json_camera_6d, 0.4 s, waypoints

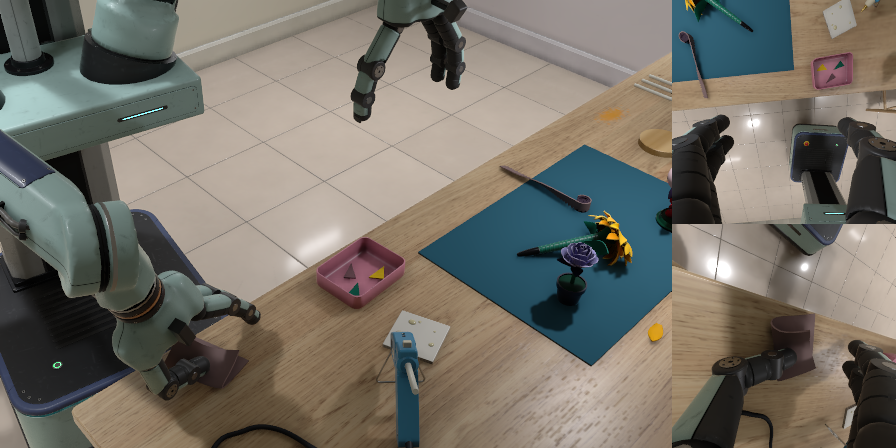R -171 181 945, 21 57 80, 52 -76 40, 66, tips 0 4 167, 15 94 176, -15 93 176. L 100 -191 1071, -3 79 62, -76 39 -53, 142, tips 0 83 177, 15 -82 178, -15 -82 178. Camera 745, 1 -78 -62
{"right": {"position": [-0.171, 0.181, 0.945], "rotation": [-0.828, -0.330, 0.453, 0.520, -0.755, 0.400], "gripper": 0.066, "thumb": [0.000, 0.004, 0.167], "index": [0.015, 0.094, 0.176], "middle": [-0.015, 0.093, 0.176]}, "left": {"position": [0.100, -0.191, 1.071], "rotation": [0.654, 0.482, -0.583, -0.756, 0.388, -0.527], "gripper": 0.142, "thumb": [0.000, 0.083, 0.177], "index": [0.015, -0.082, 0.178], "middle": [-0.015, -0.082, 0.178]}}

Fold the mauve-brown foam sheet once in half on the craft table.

{"right": {"position": [-0.155, 0.177, 0.952], "rotation": [-0.788, -0.354, 0.504, 0.558, -0.757, 0.339], "gripper": 0.077, "thumb": [0.000, 0.003, 0.169], "index": [0.015, 0.103, 0.172], "middle": [-0.015, 0.102, 0.173]}, "left": {"position": [0.085, -0.177, 1.054], "rotation": [0.882, 0.330, -0.336, -0.466, 0.511, -0.722], "gripper": 0.115, "thumb": [0.000, 0.071, 0.177], "index": [0.015, -0.064, 0.178], "middle": [-0.015, -0.064, 0.178]}}
